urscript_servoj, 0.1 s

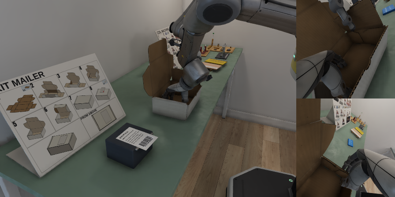R joints 118 22 -127 85 -57 73 -20, 552 -29 900, 3 16 -99, -13 -98 -16, 27, tips 15 29 134, 25 72 135, 6 72 135, -11 73 132. L joints 101 46 -121 108 -140 27 -94, 577 104 798, 1 0 -100, -83 56 -1, 75, tips 11 -5 134, 24 -95 135, 7 -98 135, -12 -98 131. Torso joints 660. Base. Camera 405 978 1282, 30 -84 -45, -94 -33 0
servoj([2.0554, 0.3805, -2.2111, 1.4820, -1.0022, 1.2797, -0.3442]) # right
rq_move(188) # right
set_thumb([0.015, 0.029, 0.134]) # right
set_index([0.025, 0.072, 0.135]) # right
set_middle([0.006, 0.072, 0.135]) # right
set_ring([-0.011, 0.073, 0.132]) # right
servoj([1.7577, 0.8096, -2.1082, 1.8864, -2.4429, 0.4763, -1.6378]) # left
rq_move(70) # left
set_thumb([0.011, -0.005, 0.134]) # left
set_index([0.024, -0.095, 0.135]) # left
set_middle([0.007, -0.098, 0.135]) # left
set_ring([-0.012, -0.098, 0.131]) # left
set_torso([0.660])
set_base([0.000, 0.000, 0.0000])

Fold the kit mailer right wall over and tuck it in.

servoj([2.0543, 0.3809, -2.2100, 1.4801, -1.0022, 1.2787, -0.3466]) # right
rq_move(189) # right
set_index([0.024, 0.071, 0.136]) # right
servoj([1.7312, 0.8082, -2.1021, 1.8766, -2.4594, 0.4759, -1.6313]) # left
rq_move(107) # left
set_thumb([0.011, -0.015, 0.134]) # left
set_index([0.024, -0.091, 0.135]) # left
set_middle([0.007, -0.094, 0.136]) # left
set_torso([0.659])
set_base([0.000, 0.000, 0.0002])
